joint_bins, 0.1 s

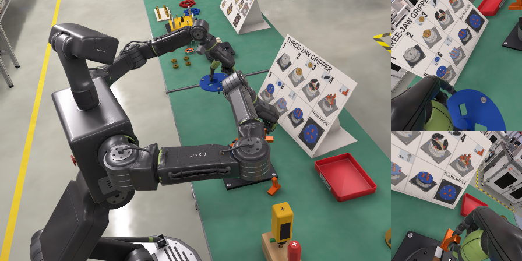R joints 90 31 -84 102 -121 98 -86, 524 -121 145, -8 5 -100, 89 -44 -9, 1, tips 15 34 124, 16 58 125, 7 43 65, -10 41 57, -21 41 52. L joints 75 44 -59 85 77 -82 0, 563 231 151, -14 9 -99, -80 57 17, 48, tips 15 -4 125, 15 -90 126, 6 -45 63, -10 -43 56, -22 -42 51. Torso joints 362. Base. Camera -41 -980 1003, 27 73 -63, 89 -44 -12

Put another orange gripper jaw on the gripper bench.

127 122 129 109 131 129 128 1 128 128 128 128 128 128 128 128 128 128 128 128 128 128 128 128 128 128 128 128 128 128 89 128 128 128 128 128 128 128 128 128 128 128 128 128 128 128 128 128 128 128
